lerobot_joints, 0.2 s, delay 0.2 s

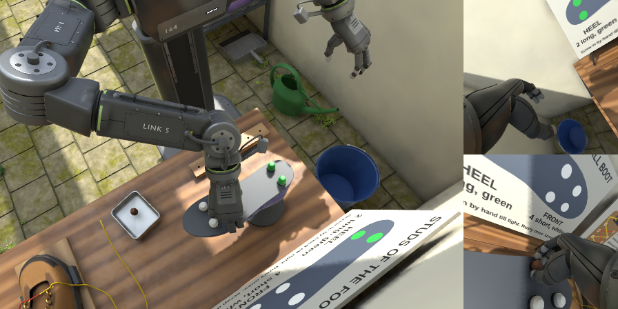R joints 112 32 -122 98 69 -69 99, 591 -163 194, -2 2 -100, 89 -45 -2, 18, tips 11 25 104, 20 57 106, 6 53 104, -8 35 49, -18 34 44. L joints 140 53 -128 133 76 -76 96, 450 206 286, 0 0 -100, -95 -32 0, 53, tips 13 -7 104, 20 -72 106, 5 -72 105, -8 -34 55, -18 -33 50. Torso joints 701. Base. Camera 762 -245 864, -39 20 -90, 52 86 -4
{"right_j1.pos": 112.4, "right_j2.pos": 32.0, "right_j3.pos": -121.8, "right_j4.pos": 98.4, "right_j5.pos": 68.7, "right_j6.pos": -69.4, "right_j7.pos": 98.7, "right_grip.pos": 22, "right_thumb_x.pos": 11.4, "right_thumb_y.pos": 24.5, "right_thumb_z.pos": 104.1, "right_index_x.pos": 20.3, "right_index_y.pos": 57.3, "right_index_z.pos": 105.8, "right_middle_x.pos": 5.6, "right_middle_y.pos": 52.9, "right_middle_z.pos": 103.8, "right_ring_x.pos": -8.0, "right_ring_y.pos": 34.6, "right_ring_z.pos": 48.8, "right_little_x.pos": -18.3, "right_little_y.pos": 34.0, "right_little_z.pos": 44.0, "left_j1.pos": 139.6, "left_j2.pos": 52.6, "left_j3.pos": -127.5, "left_j4.pos": 132.9, "left_j5.pos": 75.7, "left_j6.pos": -75.9, "left_j7.pos": 96.2, "left_grip.pos": 65, "left_thumb_x.pos": 12.9, "left_thumb_y.pos": -6.7, "left_thumb_z.pos": 104.3, "left_index_x.pos": 20.2, "left_index_y.pos": -72.1, "left_index_z.pos": 105.6, "left_middle_x.pos": 5.5, "left_middle_y.pos": -72.0, "left_middle_z.pos": 105.2, "left_ring_x.pos": -8.4, "left_ring_y.pos": -33.9, "left_ring_z.pos": 55.4, "left_little_x.pos": -18.3, "left_little_y.pos": -32.7, "left_little_z.pos": 49.7, "t1.pos": 700.7, "forward.pos": 0.0, "left.pos": 0.0, "turn_left.pos": 0.0}

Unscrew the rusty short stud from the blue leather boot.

{"right_j1.pos": 117.5, "right_j2.pos": 13.2, "right_j3.pos": -134.9, "right_j4.pos": 83.0, "right_j5.pos": 92.9, "right_j6.pos": -80.7, "right_j7.pos": 128.3, "right_grip.pos": 0, "right_thumb_x.pos": 15.6, "right_thumb_y.pos": 51.5, "right_thumb_z.pos": 92.8, "right_index_x.pos": 18.0, "right_index_y.pos": 41.2, "right_index_z.pos": 100.5, "right_middle_x.pos": 4.3, "right_middle_y.pos": 41.7, "right_middle_z.pos": 99.2, "right_ring_x.pos": -7.9, "right_ring_y.pos": 34.2, "right_ring_z.pos": 51.6, "right_little_x.pos": -17.8, "right_little_y.pos": 33.3, "right_little_z.pos": 47.0, "left_j1.pos": 139.6, "left_j2.pos": 52.5, "left_j3.pos": -127.4, "left_j4.pos": 132.9, "left_j5.pos": 75.8, "left_j6.pos": -76.0, "left_j7.pos": 96.3, "left_grip.pos": 65, "left_thumb_x.pos": 12.9, "left_thumb_y.pos": -6.5, "left_thumb_z.pos": 104.3, "left_index_x.pos": 20.2, "left_index_y.pos": -72.2, "left_index_z.pos": 105.7, "left_middle_x.pos": 5.4, "left_middle_y.pos": -71.8, "left_middle_z.pos": 105.1, "left_ring_x.pos": -8.5, "left_ring_y.pos": -34.6, "left_ring_z.pos": 55.2, "left_little_x.pos": -17.8, "left_little_y.pos": -32.3, "left_little_z.pos": 49.5, "t1.pos": 700.8, "forward.pos": 0.0, "left.pos": 0.1, "turn_left.pos": 0.0}
